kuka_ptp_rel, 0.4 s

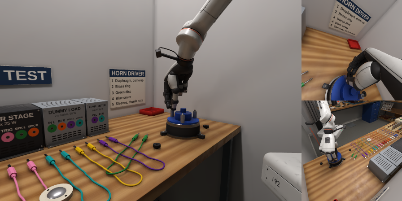R joints 54 6 122 -46 26 50, 356 -468 916, -1 1 -100, 22 -98 -1, 17, tips 21 47 177, 34 84 178, 9 85 177, -14 61 79, -31 59 72. Torso joints 465. Base. Camera 422 260 1038, 4 -99 -14, -100 -4 0

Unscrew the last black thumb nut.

PTP_REL {A1 -3.35, A2 1.46, A3 -1.96, A4 -9.93, A5 10.14, A6 15.86}
GRIP(19.4)
SET_thumb({thumb_x -1.1, thumb_y -15.3, thumb_z 4.0})
SET_index({index_x 1.1, index_y 6.9, index_z 1.9})
SET_middle({middle_x 0.4, middle_y 6.5, middle_z 1.9})
